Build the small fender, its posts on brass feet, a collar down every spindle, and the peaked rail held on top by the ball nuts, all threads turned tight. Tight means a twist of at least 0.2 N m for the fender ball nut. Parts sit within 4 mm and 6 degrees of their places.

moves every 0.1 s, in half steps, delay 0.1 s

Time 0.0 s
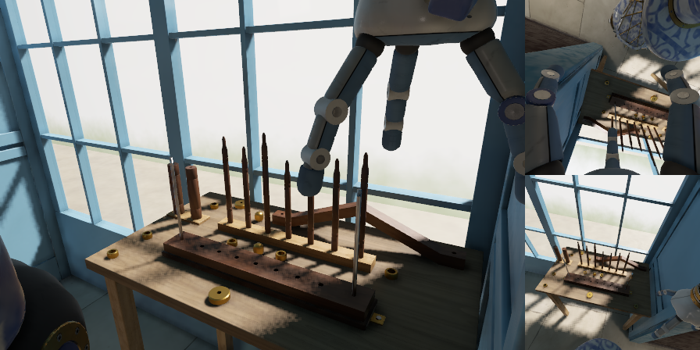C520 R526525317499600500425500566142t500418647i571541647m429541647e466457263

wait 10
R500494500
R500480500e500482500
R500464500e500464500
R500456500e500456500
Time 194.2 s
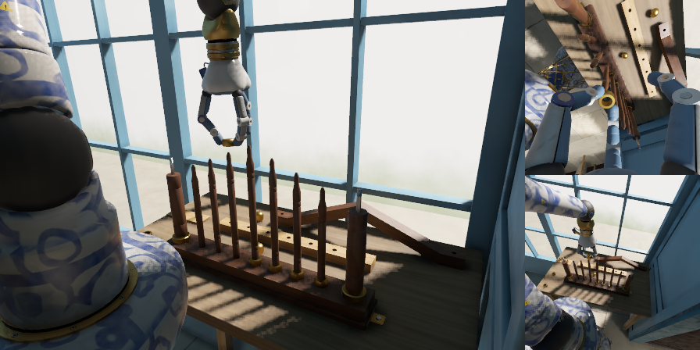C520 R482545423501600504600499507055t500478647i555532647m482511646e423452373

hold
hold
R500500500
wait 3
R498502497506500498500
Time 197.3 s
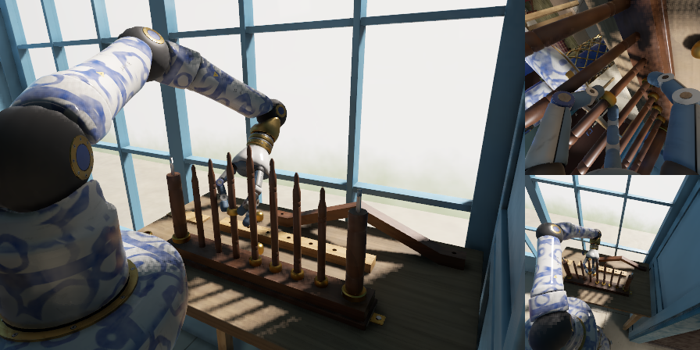C520 R481589422465567435592539490055t500478647i555532647m482511646e446508422

R500560500e509536506
R500542500e503528505
R500526500e502518503
R500512500
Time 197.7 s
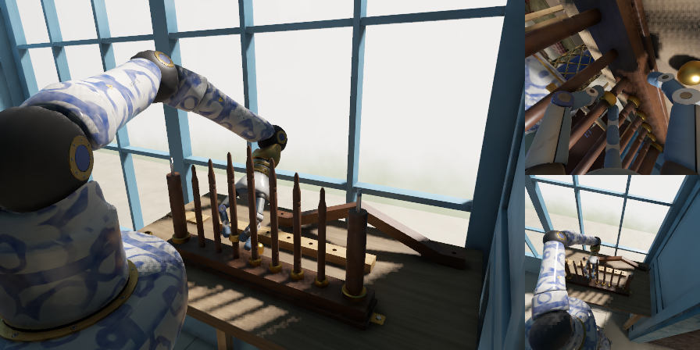C520 R482601422465567435592539490055t500478647i555532647m482512646e448515423

hold
hold
Rt500497500m498501500
Rt500496500m496502500
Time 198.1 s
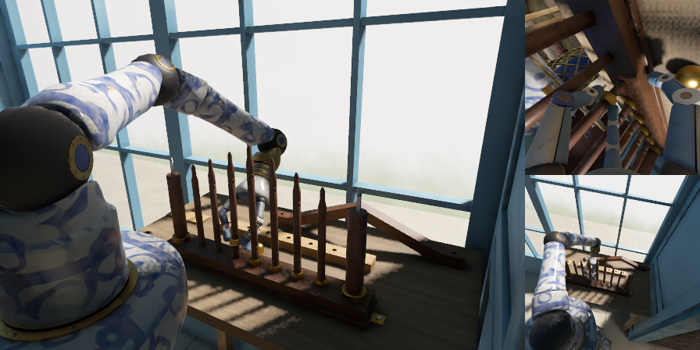C520 R482602422465568435592538490056t500477647i555532647m482512646e448515423

Rt500495500m495502500
Rt500498500m497501500
Rt500501500m501499501
hold
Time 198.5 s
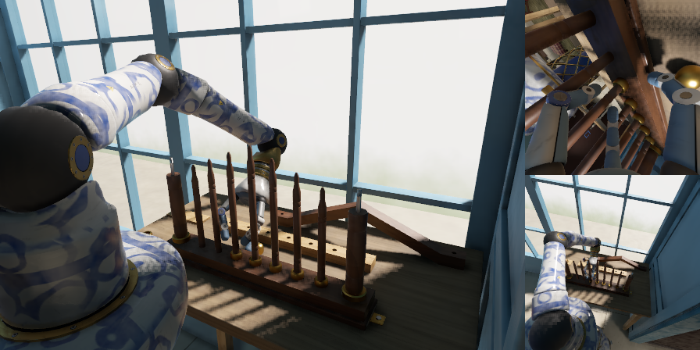C520 R482602422465568435592538490061t500473647i555532647m478513646e448515423

Rt500502500
Rm501499500
hold
hold
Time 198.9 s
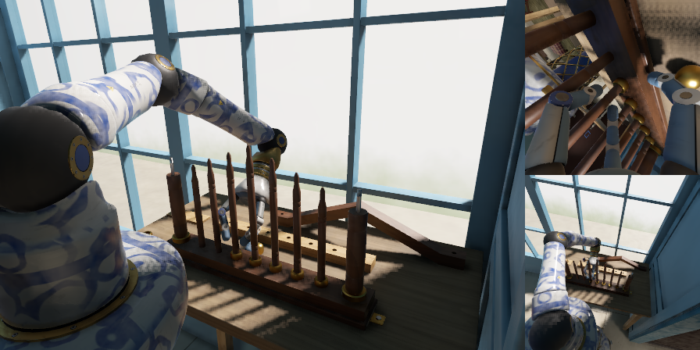C520 R482602422465568435592538490059t500475647i555532647m480512647e448515423

hold
R505490508
R509480518
R511476524
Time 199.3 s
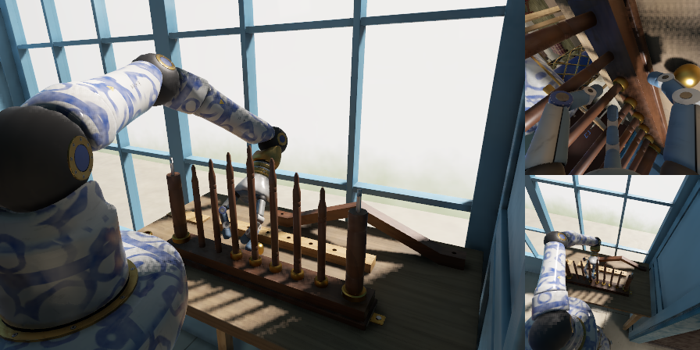C520 R483600424465568435592538491059t500475647i555532647m480512647e449515423

R506474527502500499500
R489470538507502496500
R472464552513502494500
R451456568521502489500
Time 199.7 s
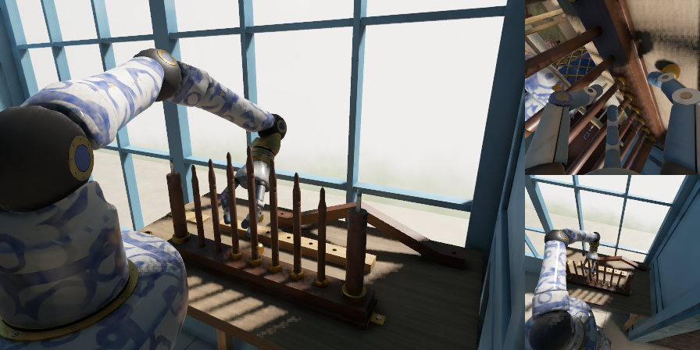C520 R480593432466572439593537492059t500475647i555532647m480512647e448511422

R437452579527502483500
R422452582534504478500e415436483
R413460580538504478500e404434474
R402472573540504477500e398436464
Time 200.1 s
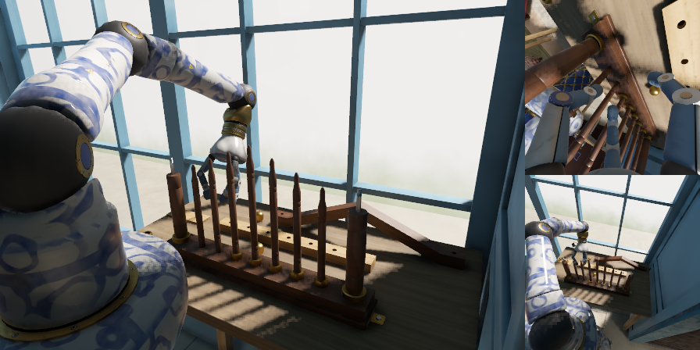C520 R465584450477588459597523497059t500475647i555532647m480512647e431497418

R394486561541504476500e390444455
R387504549540504477500
R384522537538504478500
R386542523536504482500
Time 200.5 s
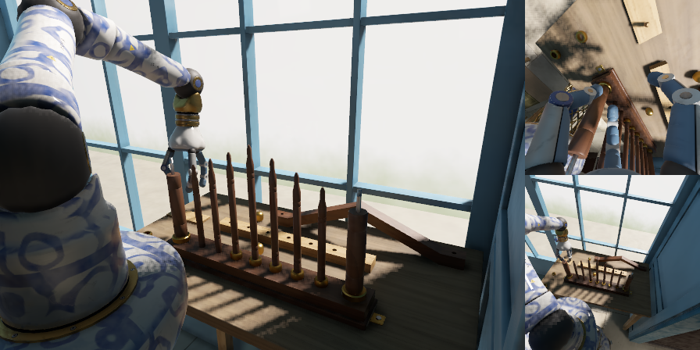C520 R441586462493599487600507498059t500475647i555532647m480512647e407488408

R393560512529502486500e407506453
R410574504520502490500
R431580500510502493500
R457570497
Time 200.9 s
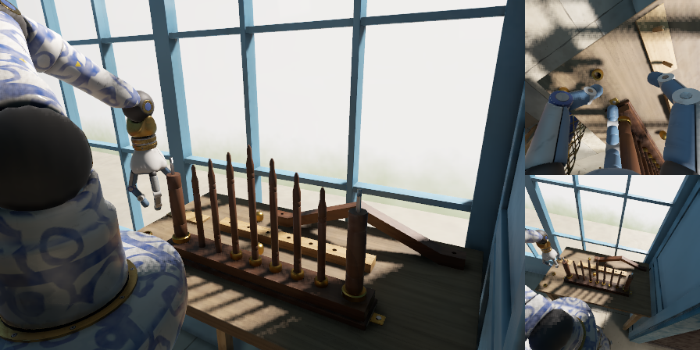C520 R422601464502600502600498496059t500475647i555532647m480512647e392492401

R477556498
R492538498
R497524499
hold
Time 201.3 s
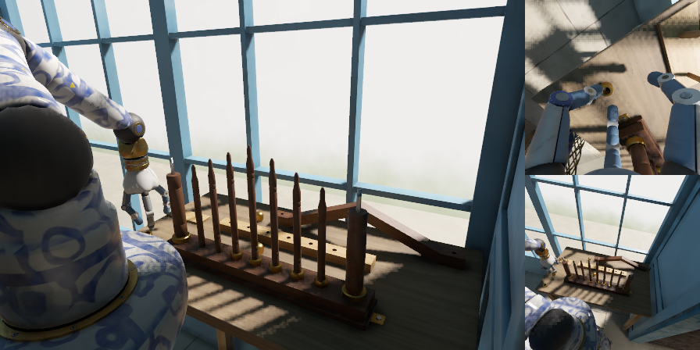C520 R419610463502600502600498496059t500475647i555532647m480512647e390498403

R502502499
R503500501
hold
hold
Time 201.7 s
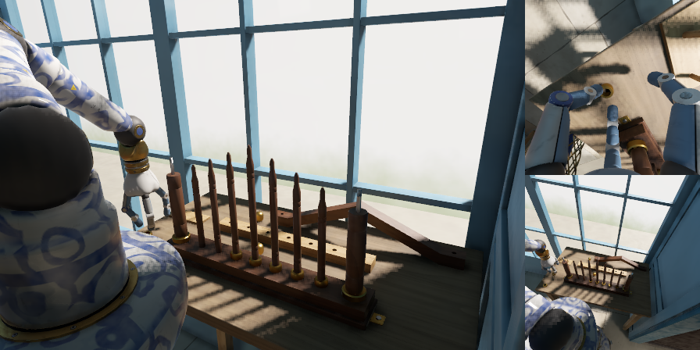C520 R419610463502600502600499496059t500475647i555532647m480512647e391498403

hold
R500508500t500494500i496498500m494503500
R500518500i491495500
R501524502i491494500
R500526500i491494500e497520507
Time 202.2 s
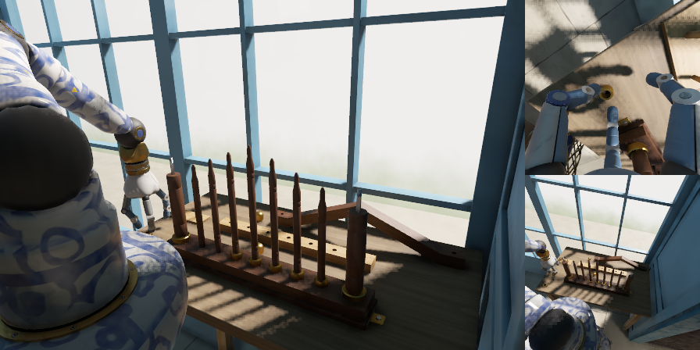C520 R419613463502600502600498496061t500470647i549529647m475514647e391500404

R500520500i490494500e498514504
R500512500i490494500e499510503
R500506500i490494500
Ri489494500
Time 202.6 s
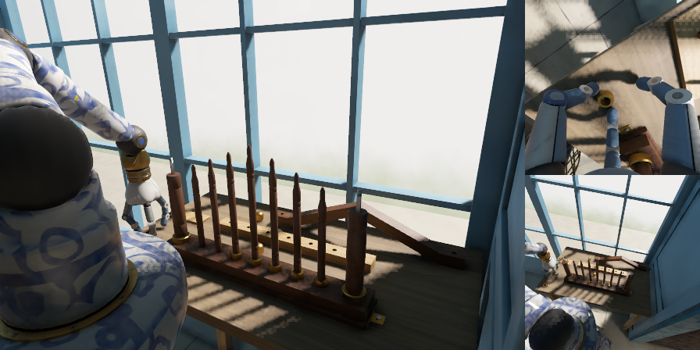C520 R419617463502600502600498496054t500469647i538522647m474515647e391502405

Rt500501500i496498500m501500500
Rt500506498i495497498m507496497
Rt500500499i495497500m499500500
Rt500498500m498501500
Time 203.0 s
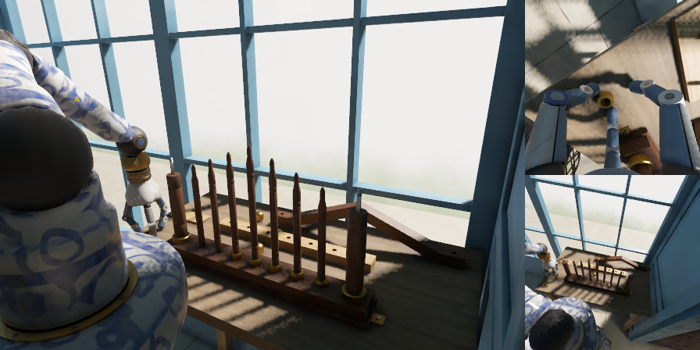C520 R419617463502600502600499496043t500472646i530517646m477513646e391502405

Rt500497501
hold
Rt500508500i510506499m508496500
Rt500508500i519511502
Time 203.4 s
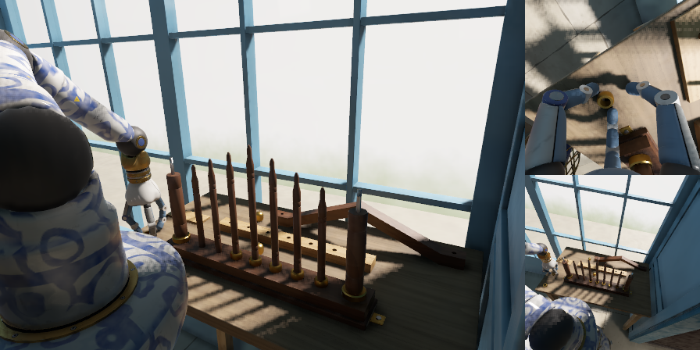C520 R419617463502600502600499496045t500470647i527515647m474515646e391502405

Ri519511502
Ri519511500m503498500
Ri513508498m503497500
Rt500502500i508505498m503496500
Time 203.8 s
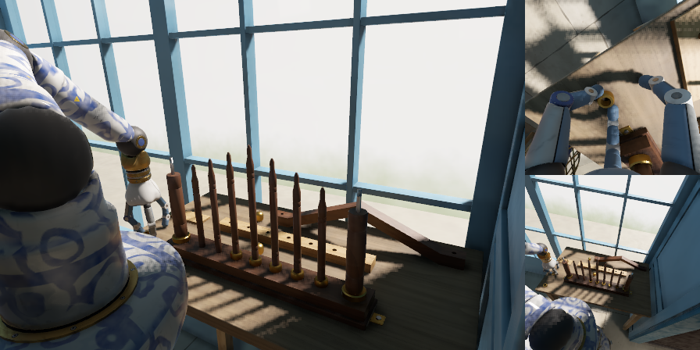C520 R419617463502600502600499496053t500476647i549528648m481512647e391502405

Rt500503500m504495500
Rt500504499m504494498
Rt500505498
Rt500505497m503494496
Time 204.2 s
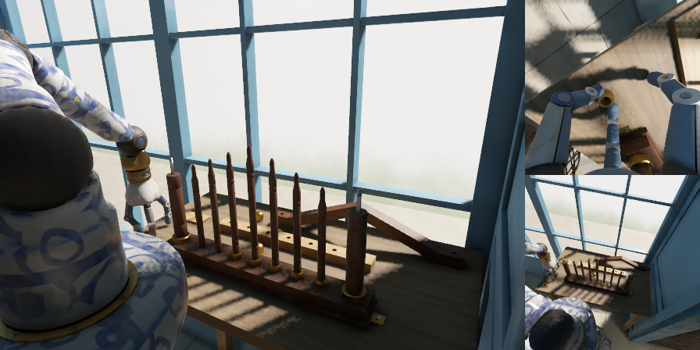C520 R419617463502600502600499496056t500476647i555532647m482511648e391502405

hold
hold
hold
R500476500
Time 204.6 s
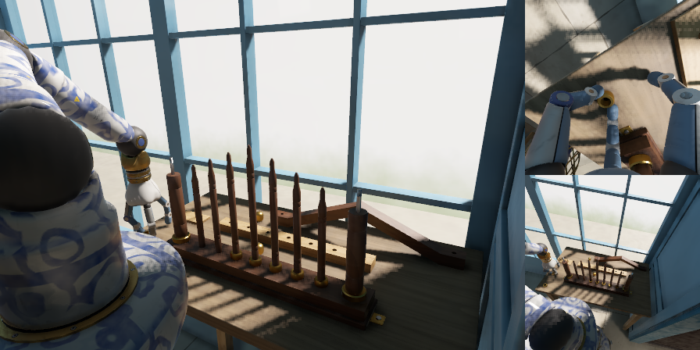C520 R419617463502600502600499496056t500477646i555532647m482511646e391502405

R501450497
R506426487500498500500
R511410476500496500500
R518400462500496500500e498424453
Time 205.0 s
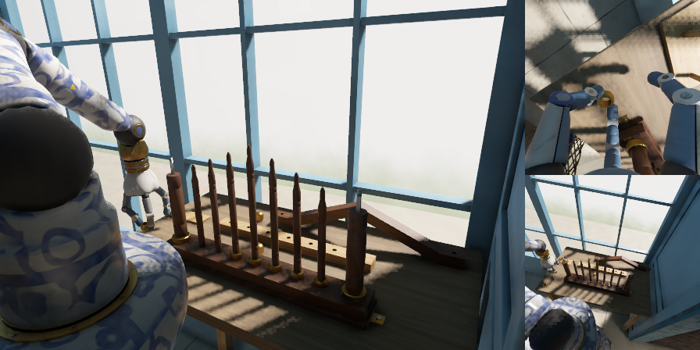C520 R419605462501600503600499497056t500477646i555532647m482511646e391491400

R523396452500496500500e500422445
R530396443499496498500
R537402436497496499500
R543406434497494499500
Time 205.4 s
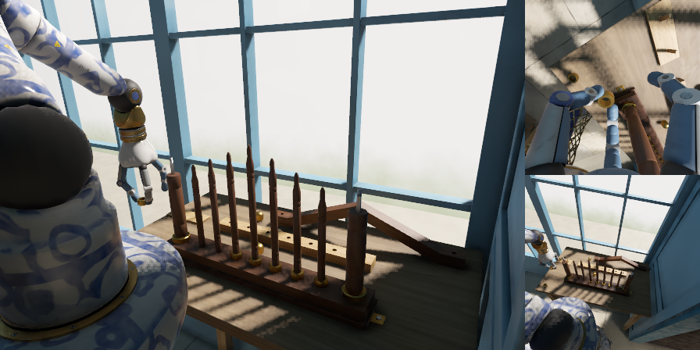C520 R425583451501600504600499500056t500477646i555532647m482511646e393473387

R550410434497494499500
R560416438497496499500e536440441
R573422443497496499500e540450448
R587432454e547458462
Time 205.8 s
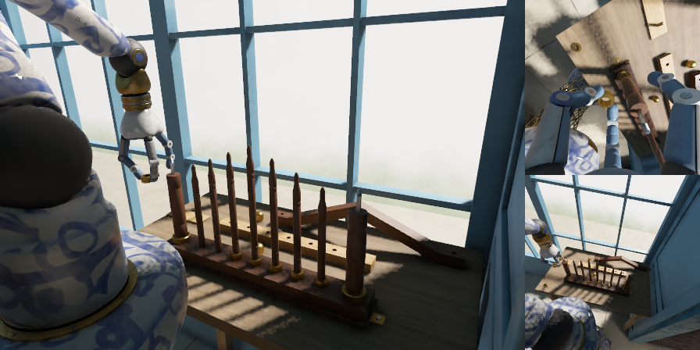C520 R436564438501600504600499504056t500477646i555532647m482511646e402459373

R599442462499496498500e551468479
R607454471
R606464477
R592476484
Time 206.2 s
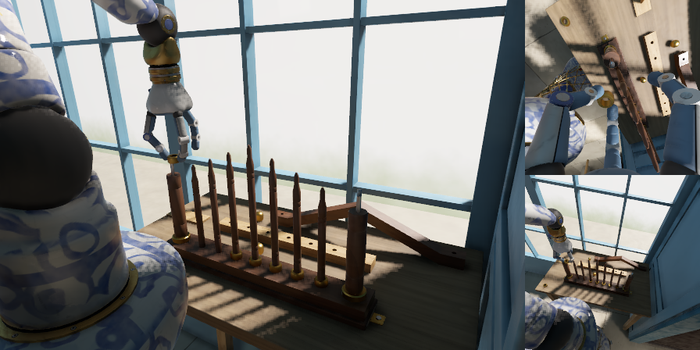C520 R458552430501600504600499507056t500477646i555532647m482511646e414453371

R569484489
R543492493
R524496496
R511502498
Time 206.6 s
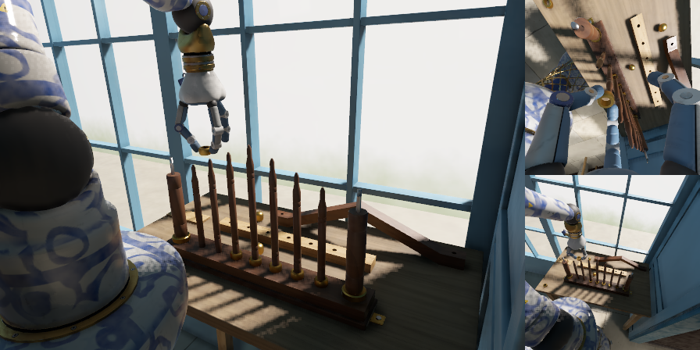C520 R471549429501600504600499507056t500477646i555532647m482511646e418453373

R504504500
hold
hold
hold
